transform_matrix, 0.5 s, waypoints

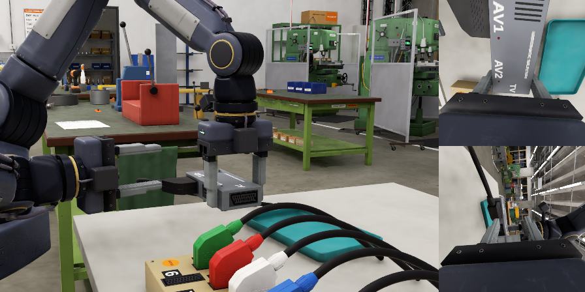R 340 269 936, 41 91 0, 0 0 100, 50. L 466 321 893, 1 0 -100, 55 83 1, 71. Camera 845 -349 1105, -51 84 -17, 85 52 0
right matrix: -0.910 -0.001 0.414 0.340 0.414 0.001 0.910 0.269 -0.001 1.000 0.000 0.936; gripper: 0.050
left matrix: -0.833 0.554 0.009 0.466 0.554 0.833 0.003 0.321 -0.006 0.007 -1.000 0.893; gripper: 0.071

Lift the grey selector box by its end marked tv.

right matrix: -0.910 -0.002 0.415 0.340 0.415 0.001 0.910 0.269 -0.002 1.000 0.000 0.936
left matrix: -0.912 0.411 0.000 0.474 0.411 0.912 0.002 0.333 0.001 0.002 -1.000 0.933; gripper: 0.061
